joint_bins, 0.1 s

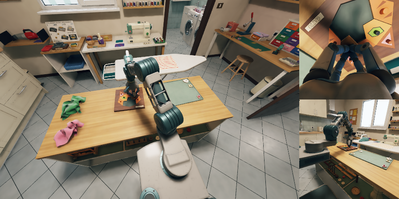R joints -2 -18 42 87 0 51 12, 646 160 58, 0 0 -100, 99 14 0, 6, tips 0 -12 158, 14 0 157, 0 13 158, -12 0 157. Torso joints 566. Base. Camera 14 147 752, 61 -13 -78, -21 -98 0

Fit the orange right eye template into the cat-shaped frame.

128 128 129 127 128 128 128 0 128 128 128 128 128 128 128 128 128 128 128 128 128 128 128 128
